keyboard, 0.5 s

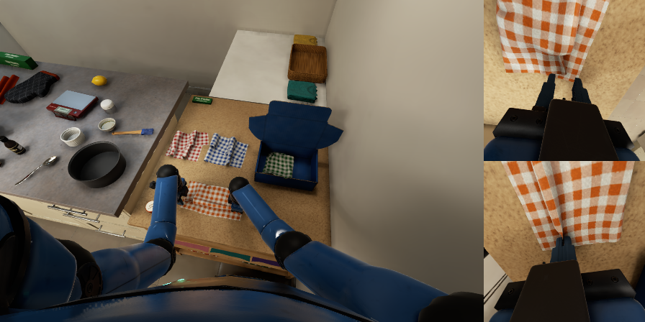R -11 929 361, 0 100 0, 21 0 98, 2. L -276 911 404, 0 100 0, -21 0 -98, 33. Base. Head 7 56. Camera 948, 0 83 56, 100 0 0

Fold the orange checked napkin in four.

R> z2 L> r19 z3
